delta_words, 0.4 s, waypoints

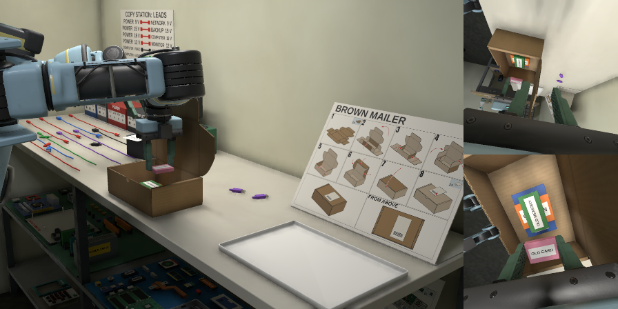R -184 386 1317, -1 100 -1, 84 1 54, 51. L -270 297 1557, 45 71 -55, 78 -1 63, 37. Base. Camera 495, 0 26 96, 100 -1 0

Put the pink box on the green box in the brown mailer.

R left 31 away 40 ccw 6 close 6 L right 0 B500500500
